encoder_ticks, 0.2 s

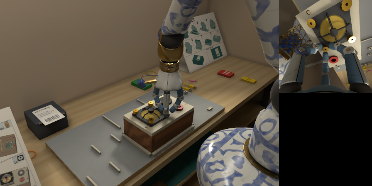R joints -48 26 -52 129 34 38 25, 404 13 138, 0 -1 -100, 59 -81 1, 22, tips 0 -19 147, 17 10 147, -16 9 146. Torso joints 591. Base. Camera -30 545 584, 64 -60 -49, -68 -73 0
1507,2349,1459,3518,2430,2486,2338,22,0,-19,147,17,10,147,-16,9,146,591,0,0,2048

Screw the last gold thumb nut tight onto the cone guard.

1570,2319,1535,3520,2370,2463,2095,22,0,-19,147,17,10,147,-16,9,146,592,0,0,2048
